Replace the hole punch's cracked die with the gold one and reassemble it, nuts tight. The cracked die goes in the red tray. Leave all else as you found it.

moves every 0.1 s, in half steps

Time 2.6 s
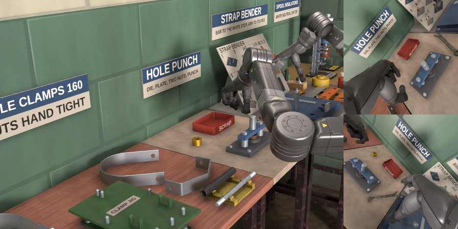C519 R603596628500600500408500538096t515488623i521606624m504606625r487607622l472604602e678578669 L552611579499600500546500411014t517474607i517433608m506456574r490460566l478461560e570594485

L524546525501518498500t500495498i501507497m500500497r500500497l501499498
L520550520501512498500t500499499i500501499m499500500r501500500l501500500
L515544514t500500501i499497501m500500501r500500501
L511536509i499496502l500500501
L507520504
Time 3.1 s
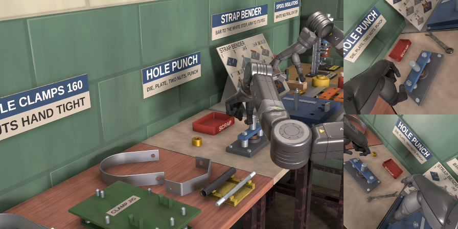C519 R603596628500600500408500538096t515488623i521606624m504606625r487607622l472604602e678578669 L556622584500600500539500408012t517473606i517434608m506457574r490460566l479461559e570600487

L504508501
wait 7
L501496496
hold
hold
hold
L501508498
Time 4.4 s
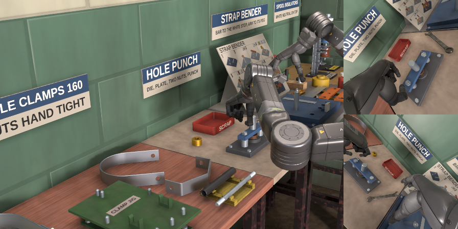C519 R603596628500600500408500538096t515488623i521606624m504606625r487607622l472604602e678578669 L556622583500600500539500408013t517473607i517434608m506457574r490460566l479461559e570601487

L503518499
L503528499
L503528499
L503524499
L501516498
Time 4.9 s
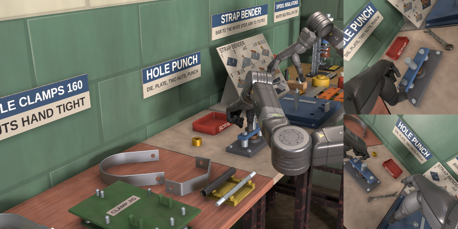C519 R603596628500600500408500538096t515488623i521606624m504606625r487607622l472604602e678578669 L557628584500600500539500408013t517473607i517434608m506457574r490460566l479461559e571604487

L501510498
L501510498
L501510498
L502510497
hold
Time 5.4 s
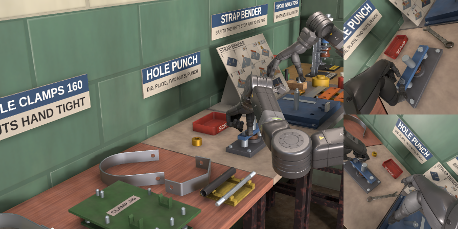C519 R603596628500600500408500538096t515488623i521606624m504606625r487607622l472604602e678578669 L557632584500600500539500408013t517473607i517434608m506457574r490460566l479461559e571606486

L501500498
hold
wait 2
L501500496
L501502496
hold
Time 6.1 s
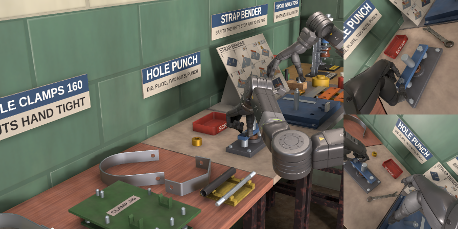C519 R603596628500600500408500538096t515488623i521606624m504606625r487607622l472604602e678578669 L557633584500600500539500408012t517473607i517434608m506457574r490460566l479461559e571606486

L501502498
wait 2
Li500499500
L501498498t501495500i501505500
L500496500
hold
Lt500501500i499500500
